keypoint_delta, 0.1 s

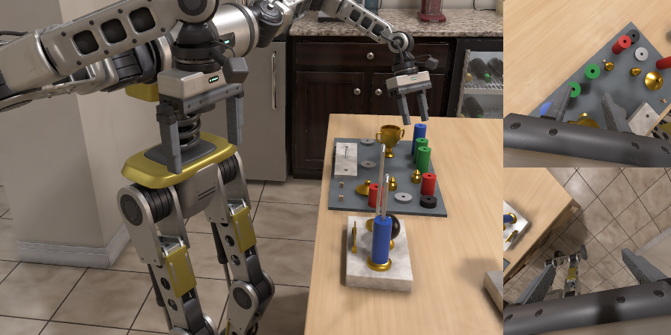R -73 302 676, 0 100 0, -65 0 -76, 110. L 432 522 1339, 18 90 -39, -91 0 -42, 51. Camera 668, -1 44 90, 100 3 0

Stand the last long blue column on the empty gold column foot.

R500500500 L520510543510499495506499502
